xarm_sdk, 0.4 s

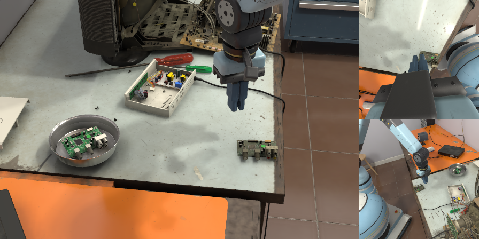R 318 -582 854, 0 0 -100, -95 32 0, 6. Camera 985 89 1547, -48 -62 -62, -79 61 0
arm.set_servo_cartesian([317.8, -582.0, 854.4, 179.9, -0.1, -108.4])
arm.set_gripper_position(55)

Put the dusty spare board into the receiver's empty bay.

arm.set_servo_cartesian([290.2, -503.7, 843.3, 179.9, -0.2, -128.1])
arm.set_gripper_position(299)
